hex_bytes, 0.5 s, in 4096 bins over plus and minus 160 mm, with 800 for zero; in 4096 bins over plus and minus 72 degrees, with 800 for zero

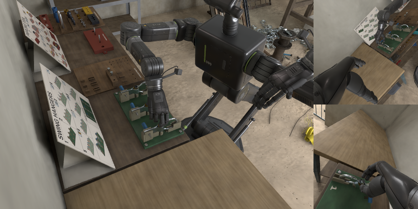R 35 774 682, 0 100 1, 25 1 -97, 19, tips 15 30 124, 24 64 126, 7 64 125, -10 40 66, -22 39 59. L 382 549 582, 0 100 0, 98 0 22, 96, tips 15 12 123, 21 -106 124, 4 -106 125, -13 -107 122, -28 -104 102. Base. Camera 861, 2 71 71, 100 -2 0

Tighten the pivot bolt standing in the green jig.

7ED8138157F97F8249CE48008008008008008008008008008008008008008008007FB801802800800800000800800800800800800800800800800800800800800800800800800
